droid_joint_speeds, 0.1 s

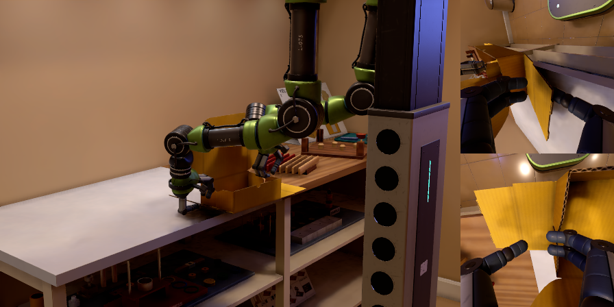R joints -25 1 84 -41 -102 -64, 437 -152 59, 7 -8 -99, 5 100 -8, 26, tips 0 -22 129, 12 21 130, -12 22 131. L joints 19 -7 90 9 -76 -115, 414 216 57, 6 -71 -70, 17 70 -70, 28, tips 0 23 129, 12 -22 131, -12 -22 131. Torso joints 779. Base. Camera -718 1454 563, 62 -75 -21, -77 -63 -1

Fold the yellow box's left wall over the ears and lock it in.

[0.00, 0.00, 0.00, 0.00, 0.00, 0.00, 0.77, 0.000, 0.000, 0.000, 0.000, 0.000, 0.000, 0.000, 0.000, 0.000, -0.17, 0.14, 0.04, -0.04, -0.20, 0.20, 0.75, 0.000, 0.010, 0.001, 0.000, -0.018, 0.001, 0.000, -0.018, 0.001, 0.000, 0.000, 0.000, 0.00]
